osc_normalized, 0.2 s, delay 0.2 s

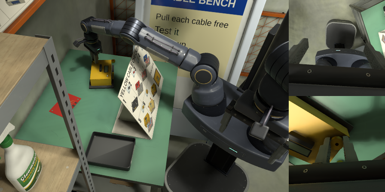R 176 -802 84, -1 0 -100, -12 -99 0, 23. L 437 90 510, 0 0 -100, 0 -100 0, 110. Base. Camera 828 98 987, -52 -42 -74, -66 75 4

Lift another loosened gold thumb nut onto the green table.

[-0.003, -0.006, 0.007, 0.002, 0.001, 0.668, 1.00, 0.000, 0.000, 0.000, 0.000, 0.000, 0.000, -1.00, 0.000, 0.000, 0.000]
